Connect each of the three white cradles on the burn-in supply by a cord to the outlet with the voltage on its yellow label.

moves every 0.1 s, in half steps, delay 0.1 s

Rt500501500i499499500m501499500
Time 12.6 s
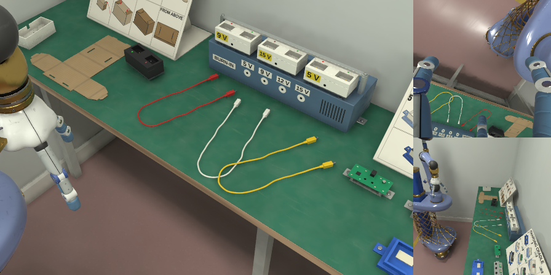C546 R438635365500600500428500570142t500418647i571541647m429541647e357573368

Rt500503500i495497501m505497501
Rt500521506i480488506m520488506
Rt500530507i480488505m520488505
Rt500530506i480488504m520488504
Rt500534500i479488501m521488501
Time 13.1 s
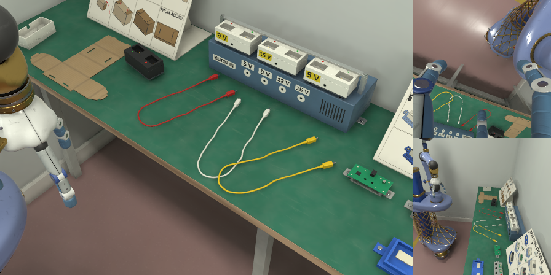C546 R438635365500600500428500570114t500436652i556532651m444532651e357573368

Rt500537494i479489500m521489500
Rt500537489i480489498m520489498
Rt500534485i482490497m518490497
Rt500531480i487492496m513492496
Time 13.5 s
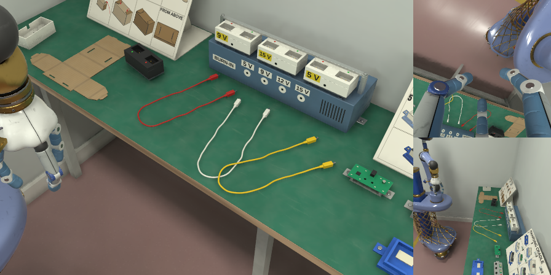C546 R438635365500600500428500570056t500474651i536521652m464521652e357573368

Rt500528476i490494496m510494496
Rt500523477i495497497m505497497
Rt500518480
Rt500512481
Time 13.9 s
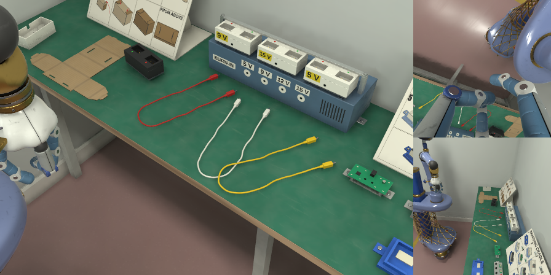C546 R438635365500600500428500570024t500517622i519511647m481511647e357573368

Rt500507486 B503497501
Rt500503492 B510490503
Rt500500496 B520481507
B530473510
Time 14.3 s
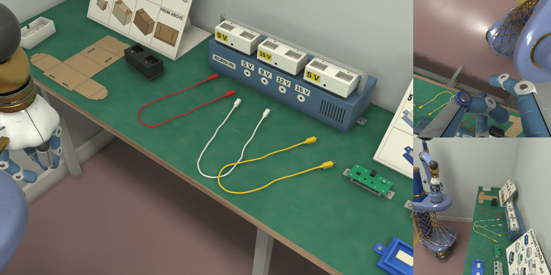C546 R440635365501600500428500569031t500529603i518511647m482511647e360573368

B538466512
Rt500500501 B543461513
B546458514
B546458515
